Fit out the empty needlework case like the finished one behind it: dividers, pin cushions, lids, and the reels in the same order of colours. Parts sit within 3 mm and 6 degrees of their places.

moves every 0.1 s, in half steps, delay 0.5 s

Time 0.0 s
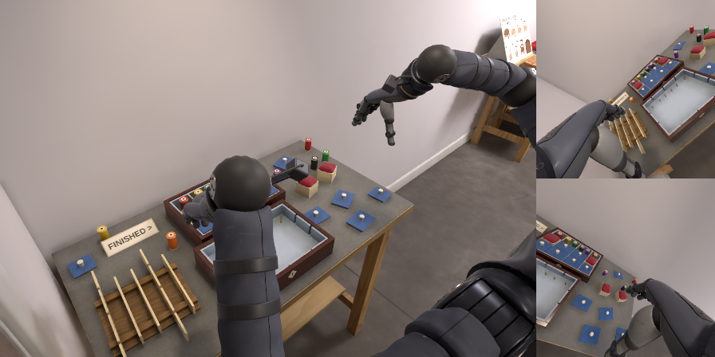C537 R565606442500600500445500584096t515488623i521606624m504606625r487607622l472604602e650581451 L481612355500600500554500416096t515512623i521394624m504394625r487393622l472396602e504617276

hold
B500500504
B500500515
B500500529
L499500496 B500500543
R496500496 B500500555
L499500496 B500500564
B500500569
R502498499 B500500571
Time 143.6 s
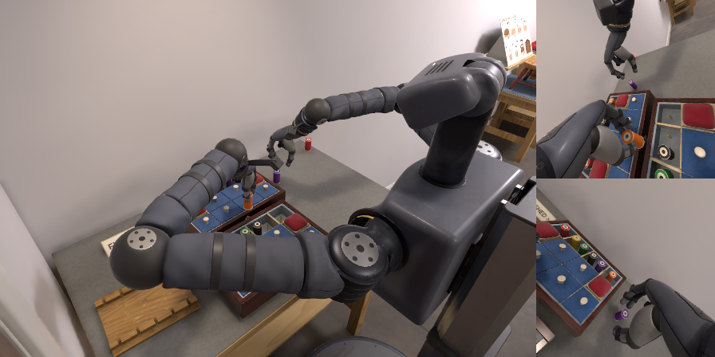C537 R509656483500600498419501559038t515520625i524573626m506574625r490540566l478539560e605611501 L486653435500600500488500401018t516471625i524438626m506438626r490457556l478459551e453603337

R537508594503514500500 L521510505
R538510596500514500500 L508506501t500487497i499509497
R540512595500514500500
R539516593502512499500
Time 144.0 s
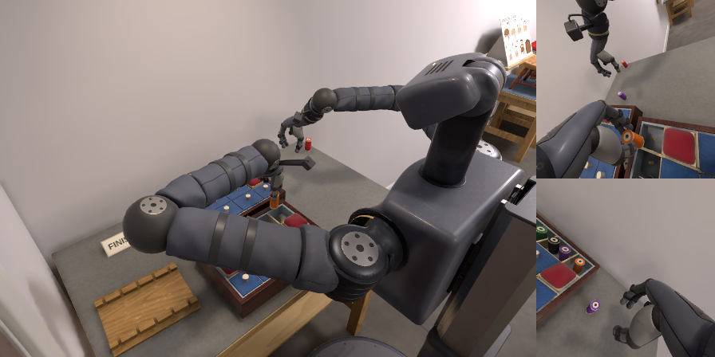C537 R519657507500600499427501568038t515520625i524573626m506574625r490540566l478539560e617612502 L506656441500600500488500401018t516471625i524438626m506438626r490457556l478459551e453600351

R537522592502512499500
R535526586502514499500
R531530576503512500500
R524532559501508502500
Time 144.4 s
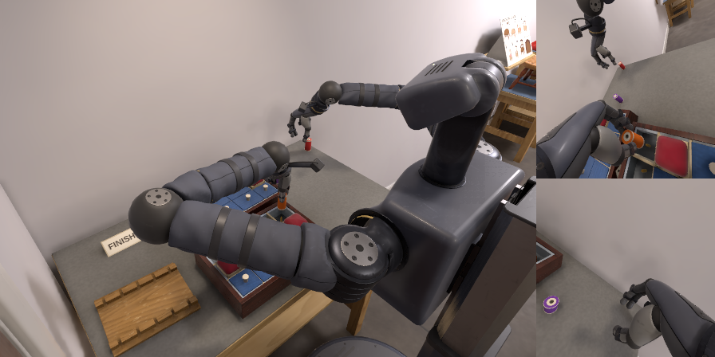C537 R528659528500600499435501576038t515520625i524573626m506574625r490540566l478539560e624614502 L510658442500600500488500401017t515471625i524439626m506438626r490457556l478459551e454600357

R518532541500506500500
R508526521
R503518508503502500500
R501510502
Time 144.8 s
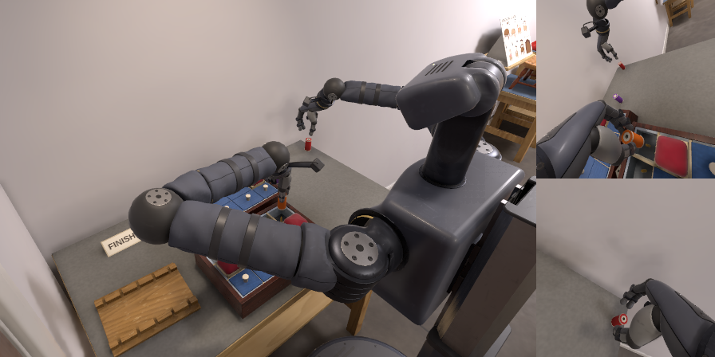C537 R535663546500600499441501581038t515520625i524573626m506574625r490540566l478539560e627616502 L510658442500600500488500401017t515471625i525439626m506438626r490457556l478459551e454600357

hold
L500500500
hold
hold
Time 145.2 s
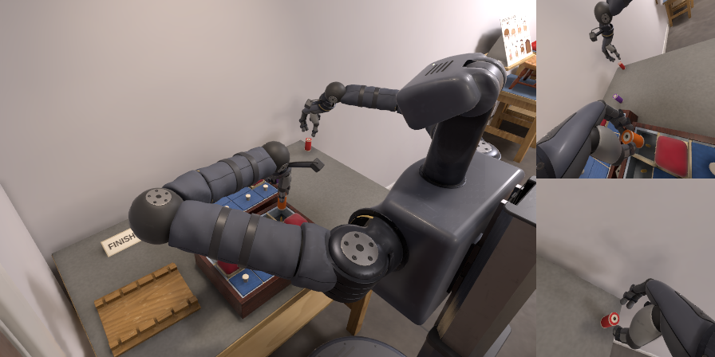C537 R539670555500600499445501584038t515520625i524573626m506574625r490540566l478539560e626619502 L510658442500600500488500401017t515471625i525439626m506438626r490457556l478459551e454600357

L499514498498500497500
L499526498494500495500
L500532500
L500530500
L502528499
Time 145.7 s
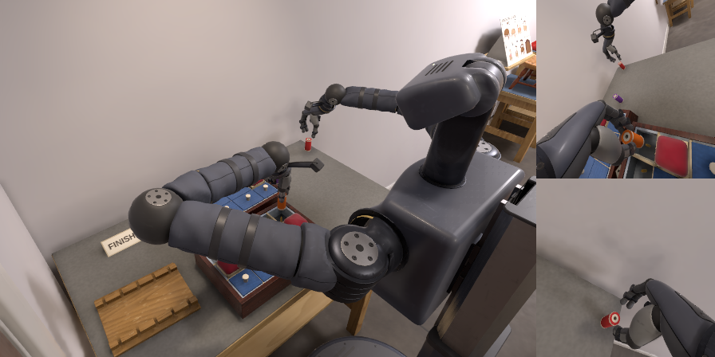C537 R539671556500600500446500584038t515520625i524573626m506574625r490540566l478539560e627619502 L510658442500600500488500401017t515471625i525439626m506438626r490457556l478459551e454600357

L502522499
L502522499
L500524500
L500524500t502487496i498508497
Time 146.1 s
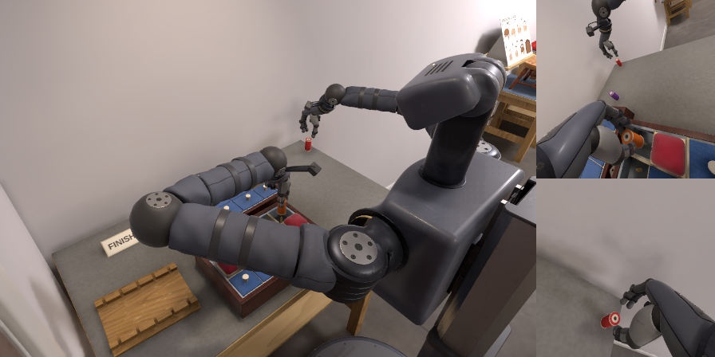C537 R539671556500600500446500584038t515520625i524573626m506574625r490540566l478539560e627619502 L510663442503600497488498401017t515471625i525439626m506438626r490457556l478459551e453603357

L500522500
L500516500
L499510498
hold
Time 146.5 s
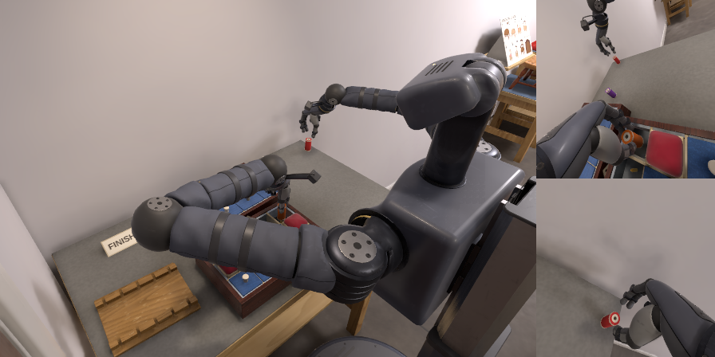C537 R539671556500600500446500584038t515520625i524573626m506574625r490540566l478539560e627619502 L510669441503600497488497401017t515471625i525439626m506438626r490457556l478459551e453606358

hold
hold
hold
hold
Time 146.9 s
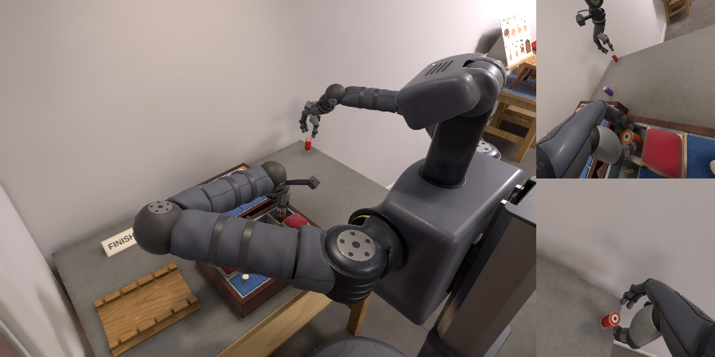C537 R539671556500600500446500584038t515520625i524573626m506574625r490540566l478539560e627619502 L510673442503600497488498401017t515471624i525439626m506438626r490457556l478459551e453609359

L500500500500498500500t501494499i499504499m500503499
Lt500501500i500501500m500501500
L500500500500498500500t500501500i500498500m500498500
Lt500502500i500497500m500497500
Lt500503500i500496500m500496500
L500496500t500507500i500491500m500492500r500501502l500501502
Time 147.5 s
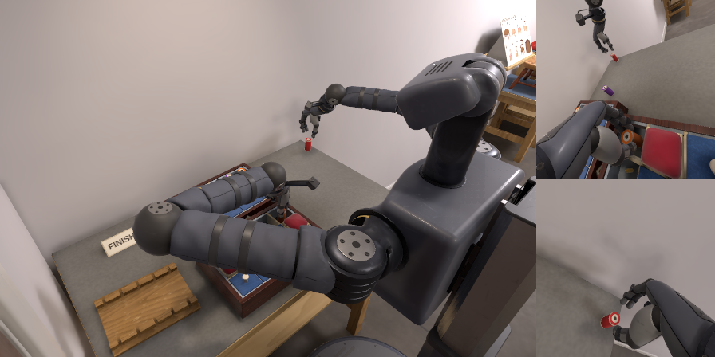C537 R539671556500600500446500584038t515520625i524573626m506574625r490540566l478539560e627619502 L510673441503600497488498401017t515471624i525439625m506438625r490457556l478459551e453609359

L501484502i499490500m500491500r500503503l500501504e502484503
L500470507i499493500r500502506l500501503e504476505
L500458530500496500500m501497500r500501504l501501505e508470521
L497450557501490502500l501501504
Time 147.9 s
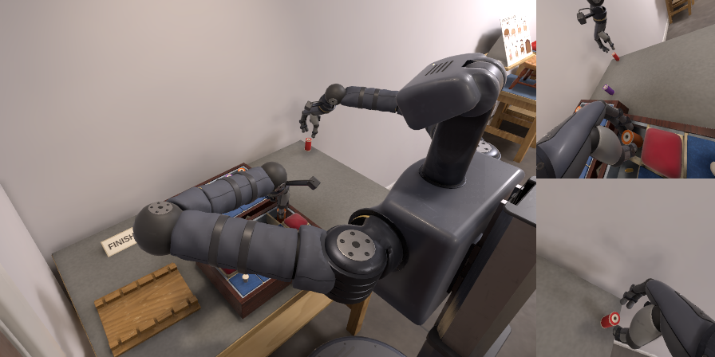C537 R539671556500600500446500584038t515520625i524573626m506574625r490540566l478539560e627619502 L510673441503600497489498401022t515473625i525437626m506436626r490457556l478459551e453610359

L495460585501486502500r500500502l501501504
L494478601501484502500r500500502
L495496605501482502500r500500502
L494506604501482502500r500500502e535504586
